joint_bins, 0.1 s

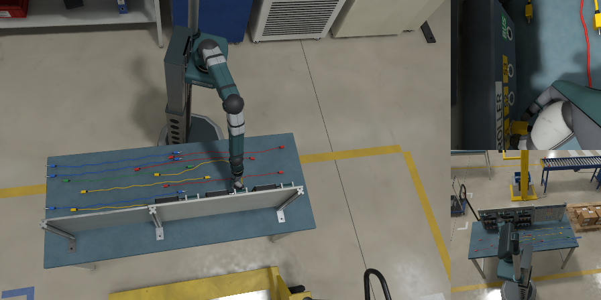R joints 59 79 80 -12 145, 412 -562 955, 74 -55 -40, -50 -5 -86, 12, tips 15 28 124, 15 66 126, 6 43 69. Torso joints 936. Base. Camera 200 -1088 2802, 3 38 -92, 98 19 11

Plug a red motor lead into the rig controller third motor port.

128 127 130 127 128 31 128 128 128 128 128 128 128 128 129 128 128 128 128
